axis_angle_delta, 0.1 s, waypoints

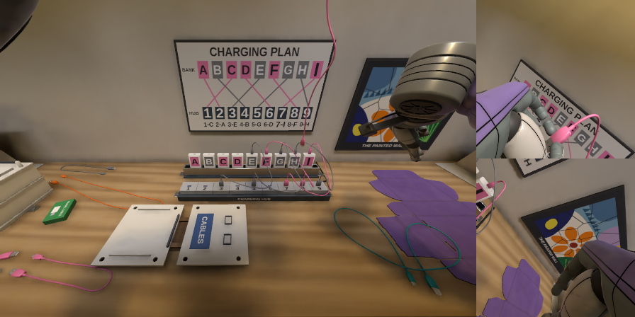R 529 -386 252, -8 -60 -80, 96 -26 10, 14, tips 15 26 125, 15 67 125, 6 44 74, -10 40 66. L 558 -114 532, 68 -60 -42, -67 -75 0, 4, tips 18 -34 107, 18 -60 107, 6 -45 63, -10 -43 55. Base. Head 0 33. Camera 199 0 442, 84 0 -54, 0 -100 0

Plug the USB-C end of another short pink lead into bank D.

right position: 0.0 0.0 0.0; rotation: -0.88 0.18 0.44 0.5; thumb: 0.0 0.0 0.0; index: 0.0 0.0 0.0; middle: 0.0 0.0 0.0; ring: 0.0 0.1 0.0
left position: 0.1 0.0 -0.1; gripper: 0.0; thumb: 0.1 -0.9 -0.4; index: 0.2 0.9 -0.5; middle: 0.0 0.0 0.0; ring: 0.0 0.0 0.0
base: 4.3 9.3 -0.1
head: -0.2 0.1
